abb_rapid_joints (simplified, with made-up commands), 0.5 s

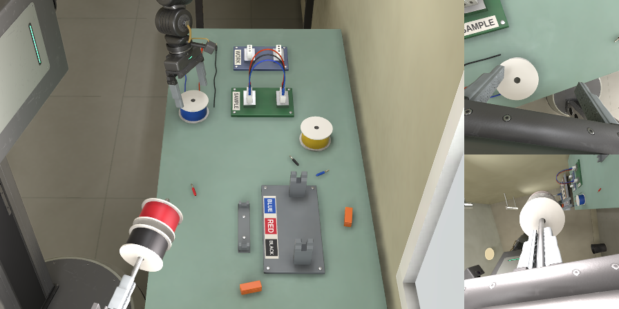R joints 55 64 -98 96 11 60 -32, 440 -243 277, 0 100 5, 0 5 -100, 10. L joints 48 88 -93 124 -33 -21 -81, 308 453 117, 24 -17 -95, -21 -97 12, 110. Torso joints 854. Base. Camera 822 -816 1358, -20 64 -74, 95 30 0
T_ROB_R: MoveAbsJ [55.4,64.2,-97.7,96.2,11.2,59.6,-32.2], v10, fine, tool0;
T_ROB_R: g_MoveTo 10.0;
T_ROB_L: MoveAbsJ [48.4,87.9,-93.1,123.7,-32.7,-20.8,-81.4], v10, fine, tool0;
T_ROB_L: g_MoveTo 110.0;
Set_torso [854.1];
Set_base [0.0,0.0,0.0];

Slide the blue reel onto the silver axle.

T_ROB_R: MoveAbsJ [54.2,63.9,-96.8,95.9,12.6,60.3,-31.3], v10, fine, tool0;
T_ROB_R: g_MoveTo 0.3;
T_ROB_L: MoveAbsJ [45.8,89.3,-94.4,121.5,-29.6,-25.0,-87.2], v100, fine, tool0;
